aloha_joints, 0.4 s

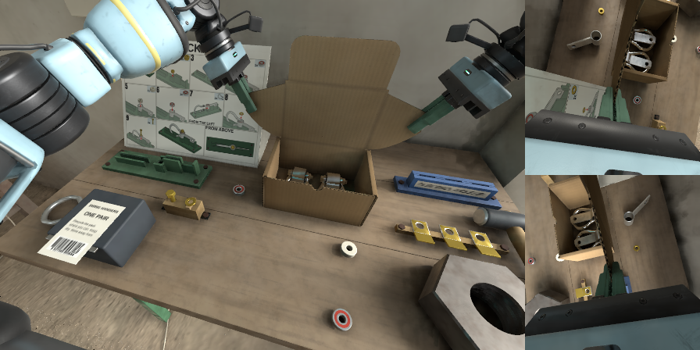R joints 128 26 -75 49 -70 92 -63, 677 -183 976, 1 50 -86, 100 -1 0, 2. L joints 130 24 -80 48 -68 91 -63, 678 161 974, 0 -48 -88, -100 1 -1, 2. Torso joints 309. Base. Head 14 44. Camera 224 20 1214, 70 18 -70, 24 -97 0
[2.274, 0.411, -1.398, 0.841, -1.187, 1.585, -1.094, 0.02, 2.237, 0.460, -1.309, 0.862, -1.230, 1.613, -1.091, 0.02, 0.309, 0.000, 0.000, 0.000, 0.246, 0.769]

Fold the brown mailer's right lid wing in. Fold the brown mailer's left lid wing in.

[2.269, 0.530, -1.406, 1.096, -1.222, 1.458, -0.822, 0.00, 2.223, 0.572, -1.316, 1.103, -1.262, 1.497, -0.812, 0.00, 0.309, 0.000, 0.000, 0.000, 0.244, 0.769]
